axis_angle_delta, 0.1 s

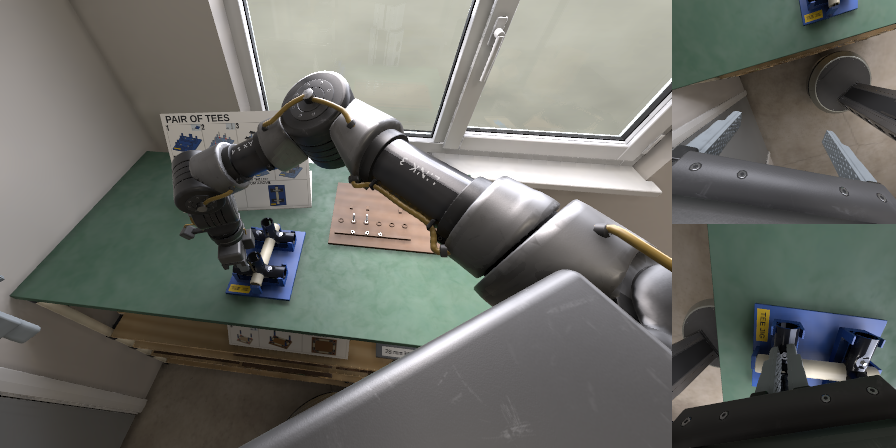R 530 30 76, 0 0 -100, 98 -20 0, 10. L 420 291 334, 0 0 -100, -87 -50 0, 110. Base. Camera 119 -32 657, 57 -27 -77, -43 -90 0

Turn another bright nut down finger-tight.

right position: 0.3 -0.1 0.0; rotation: 0.00 0.00 -1.00 29.5; gripper: 0.9
left position: 0.0 0.0 0.0
base: 0.0 0.0 0.0
